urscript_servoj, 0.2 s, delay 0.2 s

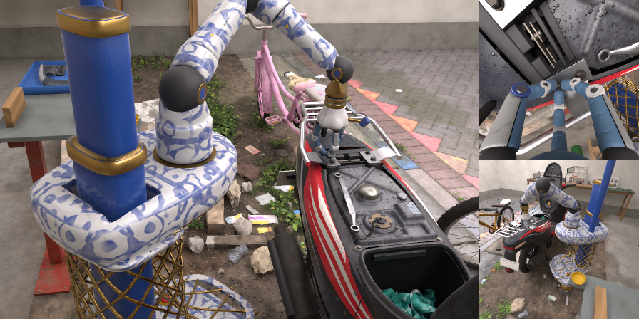R joints -17 55 -60 110 61 55 118, 453 -195 49, -1 1 -100, -98 19 1, 8, tips 0 -13 145, 10 6 145, -10 6 146. Torso joints 479. Base. Camera -671 -775 705, 68 55 -49, 64 -76 3
servoj([-0.3021, 0.9685, -1.0400, 1.9114, 1.0574, 0.9569, 2.0642])
rq_move(241)
set_thumb([0.000, -0.013, 0.145])
set_index([0.010, 0.006, 0.145])
set_middle([-0.010, 0.006, 0.146])
set_torso([0.479])
set_base([0.000, 0.000, 0.0000])

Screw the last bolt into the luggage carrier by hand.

servoj([-0.3000, 0.9655, -1.0356, 1.9108, 1.0531, 0.9532, 2.0446])
rq_move(225)
set_thumb([0.000, -0.016, 0.146])
set_index([0.014, 0.007, 0.146])
set_middle([-0.013, 0.007, 0.146])
set_base([0.000, 0.000, -0.0003])
